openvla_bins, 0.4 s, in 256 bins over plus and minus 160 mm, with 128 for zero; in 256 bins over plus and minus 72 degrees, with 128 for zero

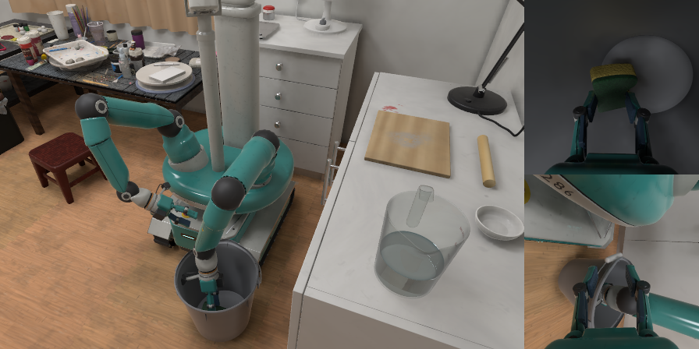R -259 160 1271, 82 44 37, 57 -58 -58, 46. L -168 468 1246, 10 95 30, 7 -31 95, 46. Camera 1254, 0 -78 -63

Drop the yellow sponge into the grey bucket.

128 128 128 128 128 128 123 128 128 128 128 128 128 208
